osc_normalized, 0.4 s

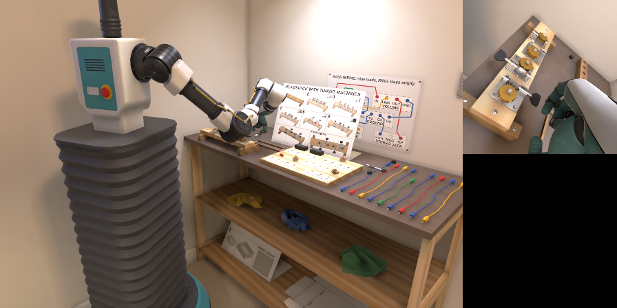R 491 -344 87, 0 0 -100, 44 90 0, 20, tips 17 22 107, 17 71 108, 7 44 74, -10 40 66, -21 39 60. Base. Camera -864 -821 510, 85 39 -35, 41 -91 -2

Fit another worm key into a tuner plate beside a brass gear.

[-0.007, -0.015, 0.001, -0.002, -0.006, -0.042, 0.62, 0.006, 0.015, 0.000, 0.004, -0.020, -0.001, 0.000, 0.000, 0.000, 0.000, 0.000, 0.000, 0.000, 0.000, 0.000, 0.000, 0.000, 0.000]
